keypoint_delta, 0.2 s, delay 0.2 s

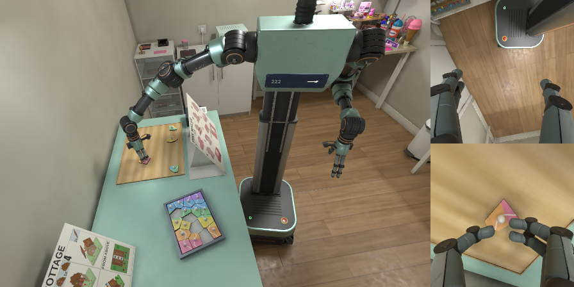R -453 890 839, 0 100 0, 64 0 -77, 21, tips 0 -20 130, 12 18 130, -12 17 131. L 526 845 718, -3 100 1, 18 0 98, 126, tips 0 75 145, 12 -74 147, -12 -74 147. Base. Camera 930, -4 69 72, 100 5 0

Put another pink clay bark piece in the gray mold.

R500523500507499491493499509t500504500i500493500m500493500 L500500500 B500500500
